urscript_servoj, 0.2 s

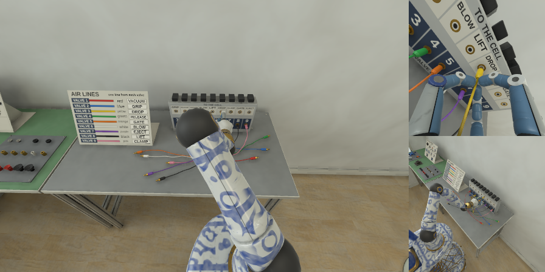R joints -42 50 -38 121 10 -56 86, 680 58 1007, 98 -2 -21, 9 -87 48, 8, tips 0 -11 132, 10 6 133, -10 6 133. Torso joints 573. Base. Head 0 48. Camera 19 151 1595, 67 0 -74, 0 -100 0
servoj([-0.7284, 0.8726, -0.6591, 2.1184, 0.1725, -0.9859, 1.5052])
rq_move(241)
set_thumb([0.000, -0.011, 0.132])
set_index([0.010, 0.006, 0.133])
set_middle([-0.010, 0.006, 0.133])
set_torso([0.573])
set_base([0.000, 0.000, 0.0000])
set_head([0.0004, 0.8364])

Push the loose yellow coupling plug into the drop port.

rq_move(255)
set_thumb([0.000, -0.007, 0.132])
set_index([0.007, 0.003, 0.133])
set_middle([-0.006, 0.003, 0.133])
set_base([0.000, 0.000, -0.0001])
